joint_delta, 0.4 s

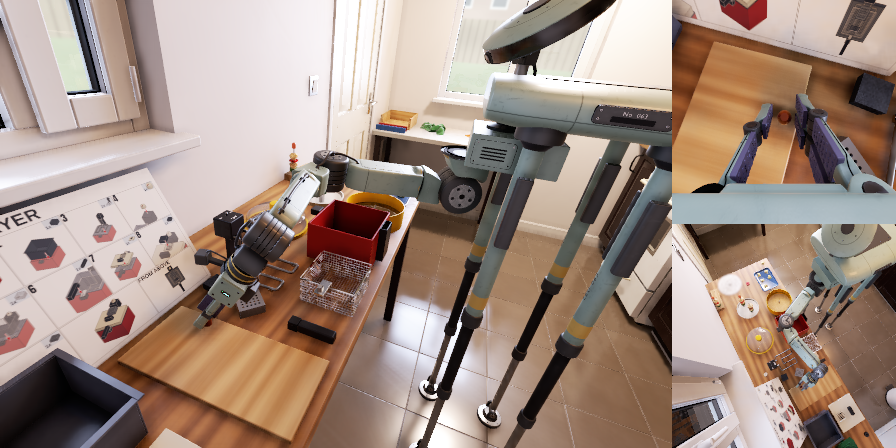R joints -18 95 -92 83 61 -86 -93, 651 544 41, 54 16 -83, 27 -96 -1, 29. Torso joints 618. Base. Camera 248 925 546, 29 -83 -48, -93 -37 7

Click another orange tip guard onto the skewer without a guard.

R500500500500500500500471 B500500500
